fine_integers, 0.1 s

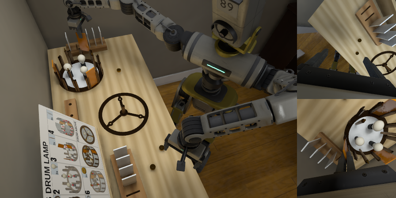R 122 -770 206, 0 0 -100, 92 39 0, 5. L 441 49 247, 0 0 -100, 0 -100 0, 110. Base. Camera 741 77 969, -50 -30 -81, -55 83 4
12154,-76997,20574,-17351,-26171,13,453,44072,4919,24689,31413,-3,-6,11000,0,0,0

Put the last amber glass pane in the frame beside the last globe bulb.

12152,-76997,19074,-17352,-26186,5,0,44071,4931,24693,31412,3,-14,11000,5,6,5
